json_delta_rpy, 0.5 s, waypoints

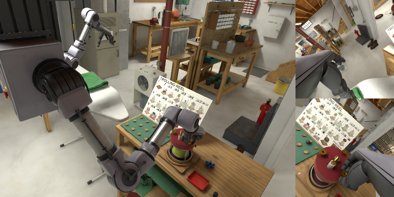R 516 -419 157, -1 -1 -100, 98 19 -1, 20, tips 15 31 124, 22 64 125, 5 68 125, -11 40 64, -27 37 58. L 593 424 415, 0 0 -100, -100 0 0, 96, tips 15 12 123, 26 -105 124, 5 -106 125, -16 -106 122, -40 -102 103. Base. Camera -148 -771 805, 61 61 -51, 73 -68 7

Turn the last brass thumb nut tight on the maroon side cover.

{"right": {"position": {"x": 0.8, "y": 1.2, "z": 0.3}, "rotation": {"roll": 0.7, "pitch": -0.4, "yaw": -14.8}, "grip": 0.00, "thumb": {"thumb_x": 2.0, "thumb_y": 18.5, "thumb_z": -5.7}, "index": {"index_x": -0.9, "index_y": -8.3, "index_z": -2.1}, "middle": {"middle_x": 0.0, "middle_y": -9.8, "middle_z": -2.8}, "ring": {"ring_x": 0.0, "ring_y": 0.2, "ring_z": -1.1}, "little": {"little_x": 0.0, "little_y": 0.1, "little_z": -1.1}}, "left": {"position": {"x": 0.1, "y": 0.4, "z": 0.0}, "rotation": {"roll": 0.1, "pitch": 0.0, "yaw": 0.0}, "thumb": {"thumb_x": 0.0, "thumb_y": -0.1, "thumb_z": 0.0}}, "base": {"forward": 0.1, "left": 0.1, "turn_left": 0.0}}
